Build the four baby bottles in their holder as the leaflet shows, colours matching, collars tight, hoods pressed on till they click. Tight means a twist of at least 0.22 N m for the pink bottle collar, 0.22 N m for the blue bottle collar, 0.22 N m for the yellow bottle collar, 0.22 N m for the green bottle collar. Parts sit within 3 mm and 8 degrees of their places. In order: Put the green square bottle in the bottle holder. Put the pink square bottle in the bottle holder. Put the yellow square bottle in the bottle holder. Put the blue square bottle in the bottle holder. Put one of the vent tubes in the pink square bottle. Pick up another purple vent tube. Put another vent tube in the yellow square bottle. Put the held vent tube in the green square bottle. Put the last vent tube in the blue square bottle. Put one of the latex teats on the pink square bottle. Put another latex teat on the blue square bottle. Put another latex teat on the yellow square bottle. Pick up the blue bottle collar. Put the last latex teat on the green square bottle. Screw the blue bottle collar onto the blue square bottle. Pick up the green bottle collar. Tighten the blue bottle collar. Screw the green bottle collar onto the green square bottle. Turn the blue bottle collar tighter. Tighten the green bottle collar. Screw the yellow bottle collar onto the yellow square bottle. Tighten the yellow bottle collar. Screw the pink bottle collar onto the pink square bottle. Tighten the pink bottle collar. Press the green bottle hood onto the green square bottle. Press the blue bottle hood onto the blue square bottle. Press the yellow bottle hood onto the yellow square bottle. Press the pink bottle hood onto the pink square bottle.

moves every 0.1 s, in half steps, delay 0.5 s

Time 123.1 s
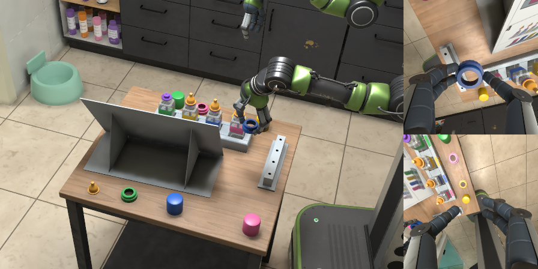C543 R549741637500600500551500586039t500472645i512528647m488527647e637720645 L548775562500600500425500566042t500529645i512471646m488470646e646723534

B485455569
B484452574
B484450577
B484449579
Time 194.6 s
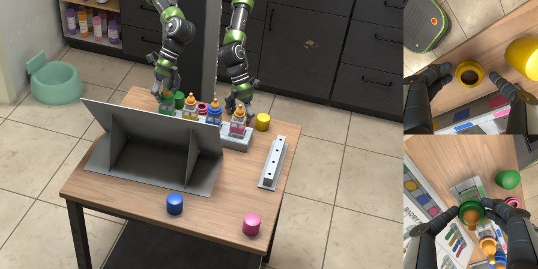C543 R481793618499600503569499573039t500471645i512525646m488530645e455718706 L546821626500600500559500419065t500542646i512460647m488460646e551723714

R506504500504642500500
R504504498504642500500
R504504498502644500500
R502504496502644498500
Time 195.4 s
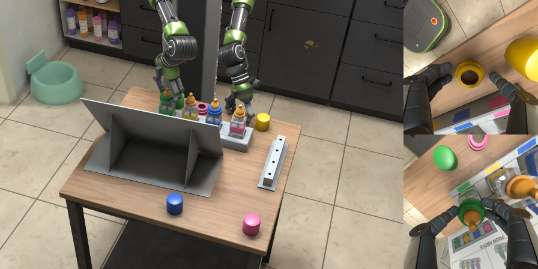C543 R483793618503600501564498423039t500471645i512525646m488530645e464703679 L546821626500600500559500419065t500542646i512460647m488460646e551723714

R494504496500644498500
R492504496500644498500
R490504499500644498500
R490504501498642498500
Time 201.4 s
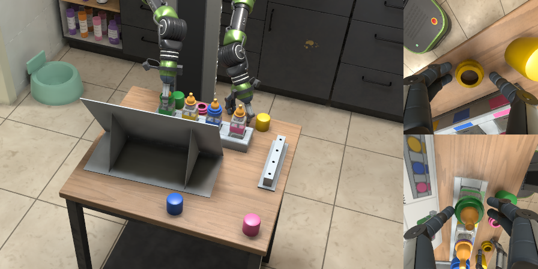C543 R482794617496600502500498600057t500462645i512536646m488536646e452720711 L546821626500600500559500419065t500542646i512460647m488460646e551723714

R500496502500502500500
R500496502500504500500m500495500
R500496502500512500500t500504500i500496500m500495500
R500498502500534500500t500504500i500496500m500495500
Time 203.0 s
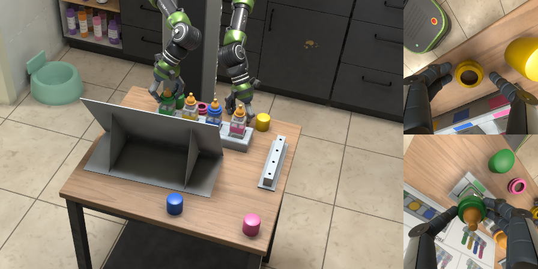C543 R482794617501600504591498541041t500471644i512528646m488530647e460715698 L547821626500600500559500419065t500542646i512460647m488460646e551723714

R498498506504644500500
R498498508504644498500
R498498506502644498500
R498498506502644498500
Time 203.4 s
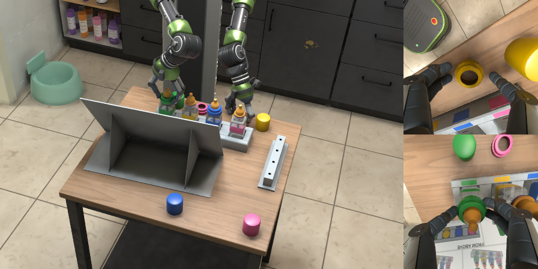C543 R482794617503600502591498459041t500471644i512528646m488530647e464707684 L547821626500600500559500419065t500542646i512460647m488460646e551723714

R500498506502644498500
R502498506502644496500
R502498504500644496500
R502498504500644496500
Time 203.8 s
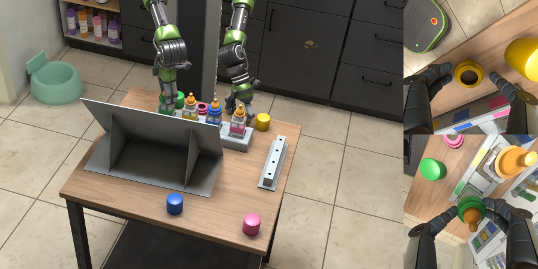C543 R482794617503600499528498404041t500471644i512528646m488530647e462701675 L547821626500600500559500419065t500542646i512460647m488460646e551723714

R502498504498644496500
R502498502498644496500
R502498502498644496500
R502498500498644498500
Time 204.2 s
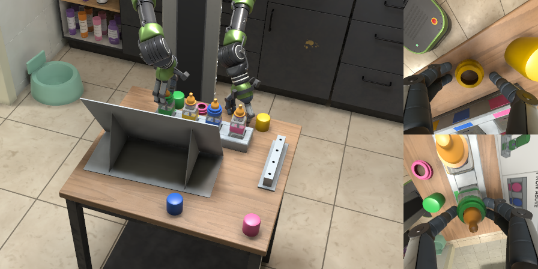C543 R482794617501600497446498416041t500471644i512528646m488530647e455707681 L546821626500600500559500419065t500542646i512460647m488460646e551723714

R502498500496644498500
R502498500496634498500
R502498500496622498500
R502496498496598498500
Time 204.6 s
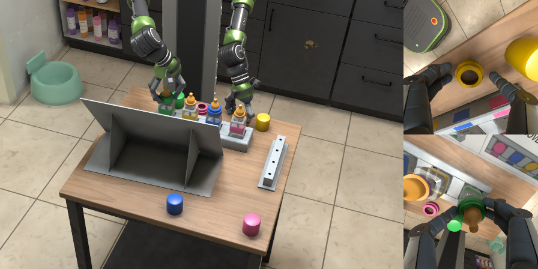C543 R482795617498600497401498485041t500471644i512528646m488530647e450716696 L546821626500600500559500419065t500542646i512460647m488460646e551723714

R502496498494560498500
hold
hold
hold
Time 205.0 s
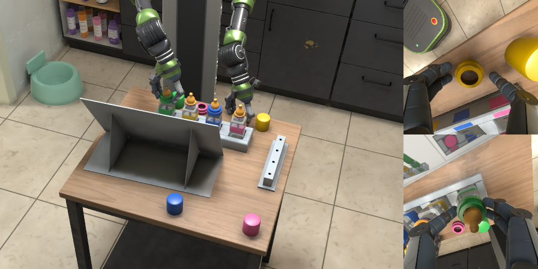C543 R482795617496600500423497563041t500471644i512528646m488530647e449720709 L546821626500600500559500419065t500542646i512460647m488460646e551723714

hold
Rt500513497i500489497m500487497
R500498502500498500500t500501500i500499500m500499500
R500498502t500499500i500501500m500501500
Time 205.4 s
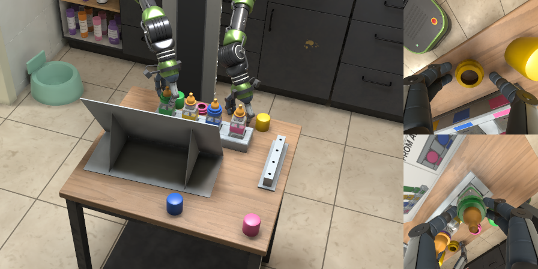C543 R482795617497600499449499586041t500471644i512528646m488530647e449721713 L546821626500600500559500419065t500542646i512460647m488460646e551723714

R500498502500496500500t500498500i500503500m500503500
R500498502500494500500t500497500i500504500m500503500
R500498502500488500500t500495500i500506500m500505500
R500498502500466500500t500495500
R500498502500440500500
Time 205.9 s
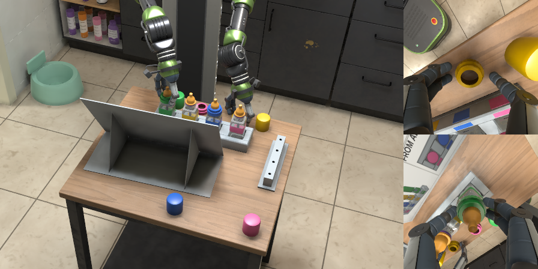C543 R482794616496600499448499586043t500470645i512528646m488530647e449721713 L546821626500600500559500419065t500542646i512460647m488460646e551723714

R500498502500412500500
R500498502500392498500
R500496500500382498500
R500496500500376498500
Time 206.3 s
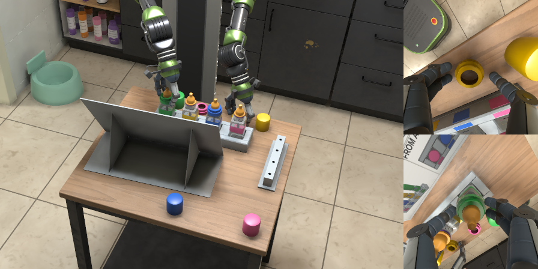C543 R482794616496600499445499584050t500466645i512533646m488534647e449721712 L546821626500600500559500419065t500542646i512460647m488460646e551723714

R500496500500376498500
R500498502500376498500
R498498504502376498500
R498498504502376500500
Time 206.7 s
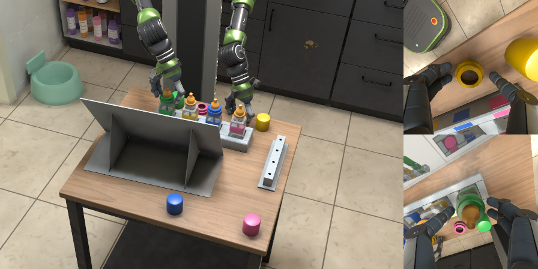C543 R482794617496600498414498551056t500463645i512536646m488537647e449720709 L546821626500600500559500419065t500542646i512460647m488460646e551723714

R498496502502376500500
R498496502502376502500
R498496502502376502500
R498498504502382502500
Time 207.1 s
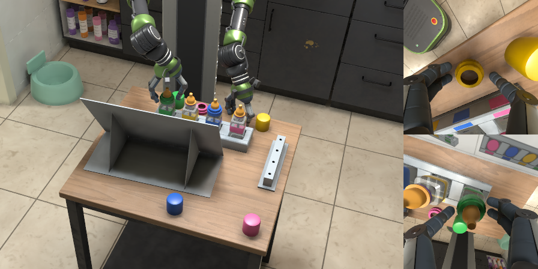C543 R482794616499600496402498480056t500463645i512536646m488537647e449716698 L546821626500600500559500419065t500542646i512460647m488460646e551723714

R498496504502416500500
hold
hold
hold
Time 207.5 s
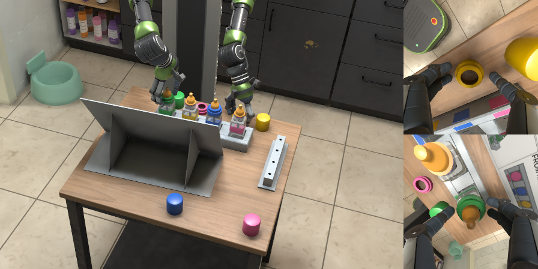C543 R482794617503600496441499419056t500463645i512536646m488537647e453709684 L546821626500600500559500419065t500542646i512460647m488460646e551723714

hold
R498502502t500504501i500496501m500496500
R498504502498502502500t500505501m500495500
R498502502498506502500i500495500m500495500
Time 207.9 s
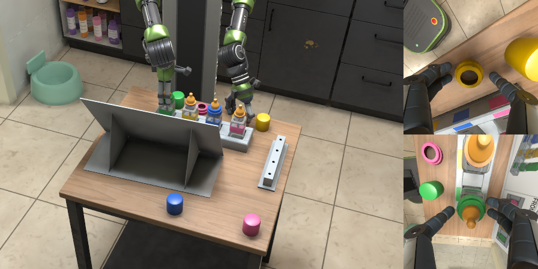C543 R482794617504600499492499400056t500463645i512536646m488537647e458703677 L547821626500600500559500419065t500542646i512460647m488460646e551723714

R500500504500512500500t500505500i500494500m500495500
R500498504500534500500t500506500i500494500m500495500
R500498504500560500500t500501500i500499500m500494500
R500500502498588500500m500498500
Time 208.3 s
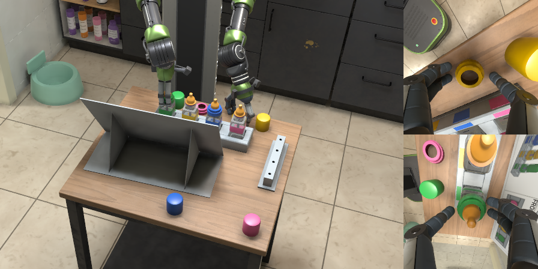C543 R482794617504600499493500400055t500463645i512535647m488536647e458703676 L546821626500600500559500419065t500542646i512460647m488460646e551723714

R500500502498606498500t500510497i500491498m500493498
R500500502500616498500t500521494i500484496m500487496
R500498504500616498500t500528490i500479494m500481494
R500498504500594498500t500526491
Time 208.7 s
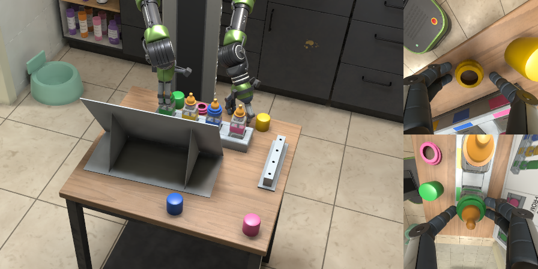C543 R482795617503600499485499401045t500469646i512531647m488530647e457703677 L547821626500600500559500419065t500542646i512460647m488460646e551723714

R500498504500568498500i500478493m500481494
R500498502500548498500
R500498502500542500500i500478494
R500498502498540500500
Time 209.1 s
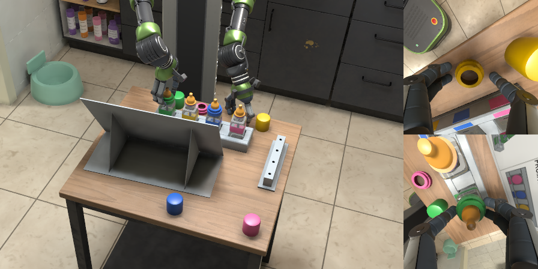C543 R482795617501600497433498426043t500470645i512530647m488529647e453710685 L546821626500600500559500419065t500542646i512460647m488460646e551723714

R500498502498538500500
R500498502498538500500
R500498502500538500500
R500498502500538498500
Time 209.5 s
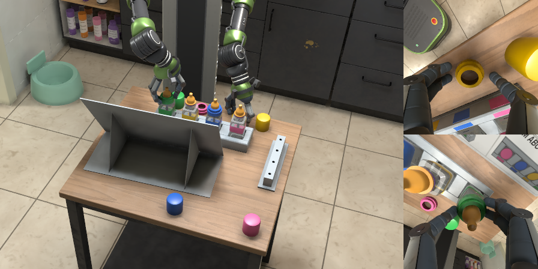C543 R482795617500600497406499465041t500471645i512530647m488529646e450715694 L546821626500600500559500419065t500542646i512460647m488460646e551723714

R500498500500538498500
R500500502498538500500
R500500502498538500500
R500498502498540500500
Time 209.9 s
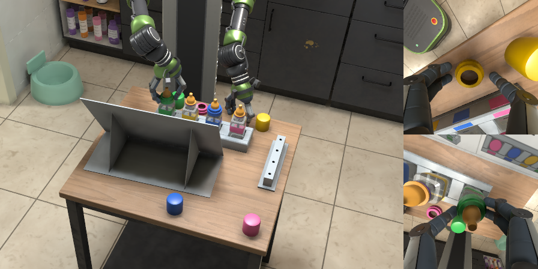C543 R482795617499600496401499488041t500471645i512530647m488529646e449717699 L546821626500600500559500419065t500542646i512460647m488460646e551723714

R500498502500540500500
R500498500500540500500
R500498500500538500500
R500498500498540498500
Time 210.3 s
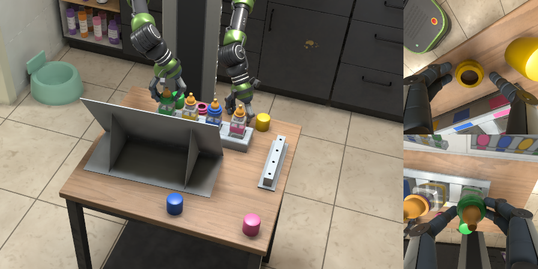C543 R482795617499600497401499510041t500471645i512530647m488529646e449718703 L546821626500600500559500419065t500542646i512460647m488460646e551723714

R500498502498538498500
R498498502498532500500
R498498502500524500500
R500498502500494500500
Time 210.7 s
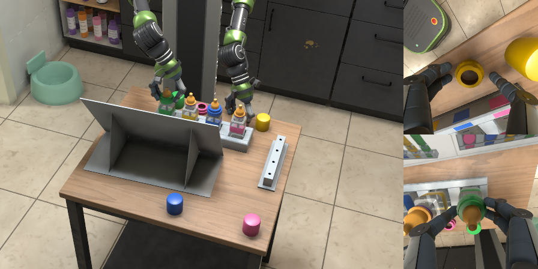C543 R482795617497600497406498533041t500471645i512530647m488529646e449719706 L546821626500600500559500419065t500542646i512460647m488460646e551723714

hold
hold
hold
hold
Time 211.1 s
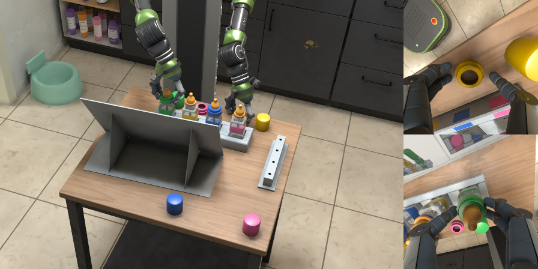C543 R482795616497600497415499552041t500471645i512530647m488529646e448720709 L546821626500600500559500419065t500542646i512460647m488460646e551723714

R500498502500510500500
R500498502500518500500
R500498502500524498500
R500498502498524498500
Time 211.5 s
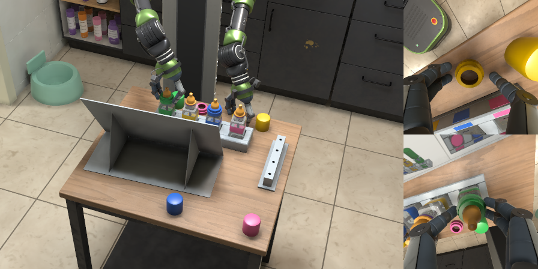C543 R482795617497600498413499549041t500471645i512530647m488529646e448720709 L546821626500600500559500419065t500542646i512460647m488460646e551723714

R500498502498518500500
hold
R500498502500506500500
hold
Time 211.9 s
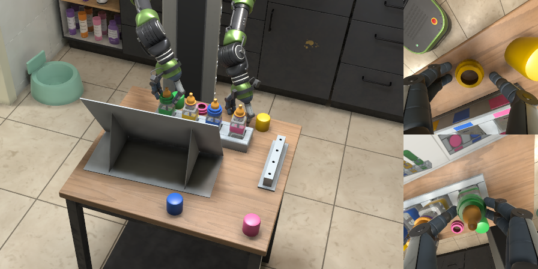C543 R482795616497600498415498553041t500471645i512530647m488529646e449720709 L546821626500600500559500419065t500542646i512460647m488460646e551723714

hold
Rt500519495i500484496m500485497 Lt500496500i500504500m500504500
Rt500506499i500494499m500495499 Lt500495500i500505500m500505500
Rt500499500i500501500m500501500 Lt500495500i500505500m500505500
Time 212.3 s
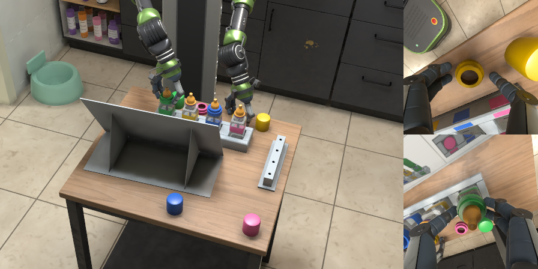C543 R482795616496600498421499561041t500471645i512530647m488529646e449720710 L546821626500600500559500419065t500542646i512460647m488460646e551723714

Rt500498500i500502500m500502500 Lt500495500i500505500m500505500
Rt500497500i500503500m500503500 Lt500495500i500505500m500505500
Rt500496500i500504500m500504500 Lt500495500i500505500m500505500
Rt500492500i500506500m500506500 Lt500495500i500505500m500505500
Rt500494500 Lt500494500i500505500m500505500
Rm500504500 Lt500499500i500505500m500500501
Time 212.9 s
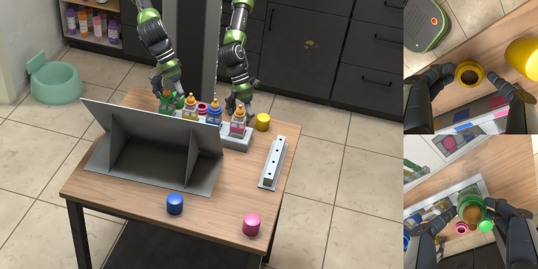C543 R482795617497600498421499561044t500470645i512531647m488530647e449720710 L546821626500600500559500419057t500538646i512463647m488464646e551723714

Lt500495498i500503499m500503499
Lt500485495i500510497m500511497
Lt500476492i500517495m500518495
R498496502 L500494502t500475491i500520494m500520494
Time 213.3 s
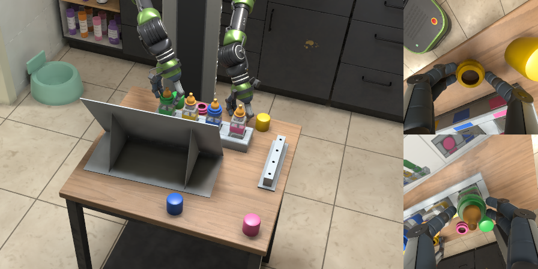C543 R482795616497600498422499562053t500465645i512535647m488534647e449720710 L546821626500600500559500419047t500532646i512469647m488469647e551723714

R498474502 L500470502500496500500t500476492
R496448502 L498444500498486500500m500521494
R490418503500502500500 L498432500496464500500
R474402506500506500500 L496432498492442502500
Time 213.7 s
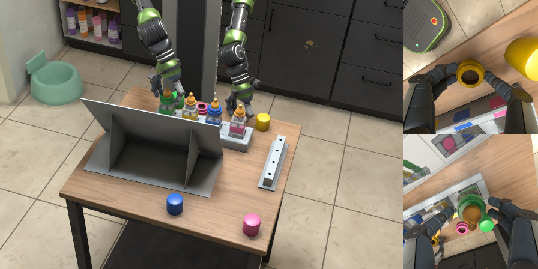C543 R482795617497600498422499562060t500461645i512538647m488538647e449720710 L546821626500600500559500419044t500530645i512470647m488470647e551723714

R441412512502514498500 L496440496488426505500
R405438516502520498500 L494444492486420507500
R379470519502526496500 L493450490484420507500
R369496520502530496500 L493452488483420509500
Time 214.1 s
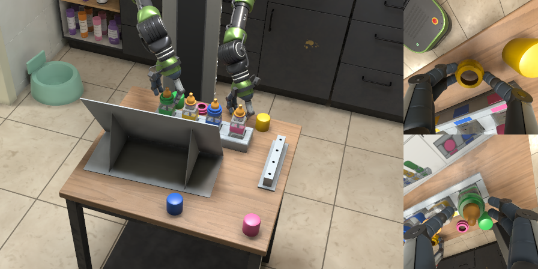C543 R482791616497600498422499562060t500461645i512538647m488538647e448721711 L546817625500600500561500421042t500529644i512470646m488470646e551723716

R379520519502530498500 L493456488479422513500
R397538516502526498500 L493460486477424515500
R431550512502518500500 L491462487477426519500
R460550506500510500500 L491464485479426521500
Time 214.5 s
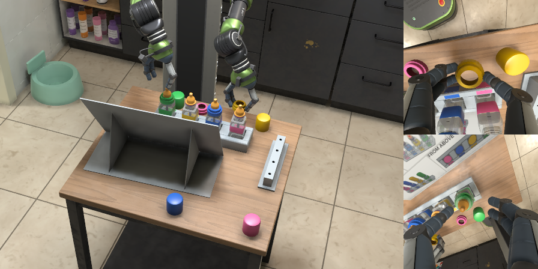C543 R474776618498600498426500567060t500461645i512538647m488538647e446722716 L546807625499600493587498450042t500529644i512470646m488470646e551723717

R484534505 L491464487481426525500
R494516502 L489464487484426527500
L487466489486426531500
L485466489486426533500
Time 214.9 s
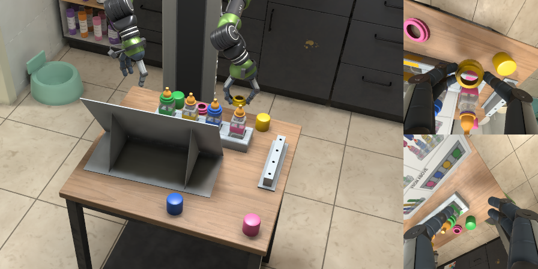C543 R453778621500600499439501579060t500461645i512538647m488538647e442722721 L545799622498598480600501496042t500529644i512470646m488470646e550723715

L485468489488426535500
L483468487490426537500
L481470489492426539500
L479470489494426540500
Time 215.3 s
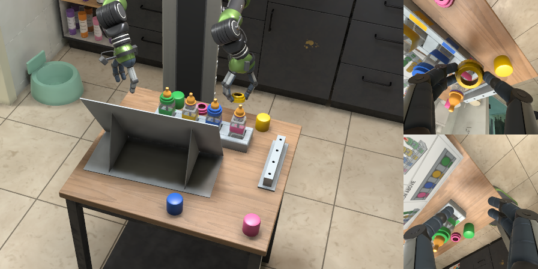C543 R448785621501600500442501582060t500461645i512538647m488538647e442723722 L543793619496594467591517538041t500529644i512471646m488470646e550723714

L477470491499426542500
L475468491501426542500
L473470492505426544500
L471472492507426544500
